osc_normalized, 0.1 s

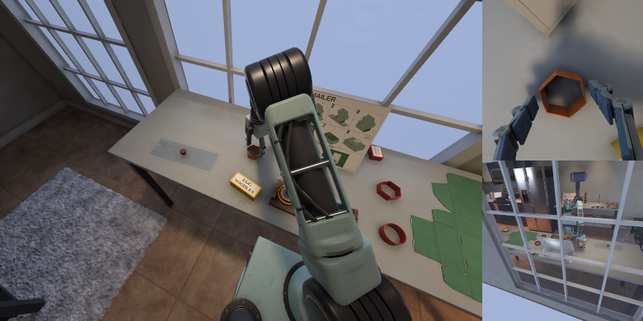R 501 328 44, -1 0 -100, -53 -85 0, 82. Base. Camera -15 165 710, 52 24 -82, 41 -91 0

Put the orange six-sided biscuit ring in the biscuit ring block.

[0.000, 0.000, 0.000, 0.000, 0.000, 0.000, 0.20, 0.000, 0.000, 0.000]
